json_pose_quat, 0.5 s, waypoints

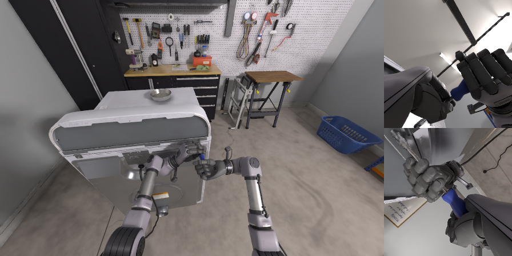R 548 -19 953, -24 63 74, 0 76 -65, 0, tips 19 65 106, 22 40 64, 5 38 64, -11 36 64, -27 36 60. L 639 -56 902, 18 -98 -3, -1 3 -100, 0, tips 14 -46 122, 21 -50 125, 5 -47 124, -11 -48 122, -30 -56 109. Base. Head 0 40. Camera 244 -2 1385, 77 0 -64, 0 -100 0
{"right": {"position": [0.548, -0.019, 0.953], "rotation": [0.931, -0.345, -0.113, 0.043], "gripper": 0.000, "thumb": [0.019, 0.065, 0.106], "index": [0.022, 0.040, 0.064], "middle": [0.005, 0.038, 0.064], "ring": [-0.011, 0.036, 0.064], "little": [-0.027, 0.036, 0.060]}, "left": {"position": [0.639, -0.056, 0.902], "rotation": [0.062, -0.065, 0.715, -0.693], "gripper": 0.000, "thumb": [0.014, -0.046, 0.122], "index": [0.021, -0.050, 0.125], "middle": [0.005, -0.047, 0.124], "ring": [-0.011, -0.048, 0.122], "little": [-0.030, -0.056, 0.109]}, "base": [0.000, 0.000, 0.000], "head": [0.001, 0.698]}

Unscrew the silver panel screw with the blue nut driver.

{"right": {"position": [0.547, 0.004, 0.918], "rotation": [0.770, -0.617, -0.154, 0.053], "thumb": [0.025, 0.084, 0.088], "index": [0.022, 0.043, 0.062], "middle": [0.005, 0.043, 0.066], "ring": [-0.011, 0.038, 0.057], "little": [-0.027, 0.036, 0.053]}, "left": {"position": [0.641, -0.049, 0.906], "rotation": [0.065, -0.066, 0.715, -0.693], "thumb": [0.021, -0.082, 0.099], "index": [0.019, -0.028, 0.112], "middle": [0.005, -0.038, 0.118], "ring": [-0.011, -0.042, 0.119], "little": [-0.031, -0.055, 0.109]}}
